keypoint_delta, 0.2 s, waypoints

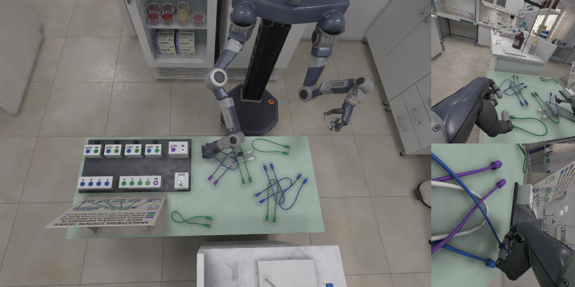R -4 1201 424, -41 77 48, -65 12 -75, 3, tips 18 34 106, 18 59 108, 6 44 63, -10 42 56, -22 42 51. L 575 966 482, -75 64 -14, -19 0 98, 17, tips 17 -24 106, 18 -69 107, 6 -43 74, -10 -40 66, -22 -39 59. Base. Camera 1963, 4 93 36, 100 -4 0

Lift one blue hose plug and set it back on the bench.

R500500499498500498503499505t500506497i502492496m500500500r500502499l500500500 L500500500t500500500i500500500m500500500r500500499l500500500
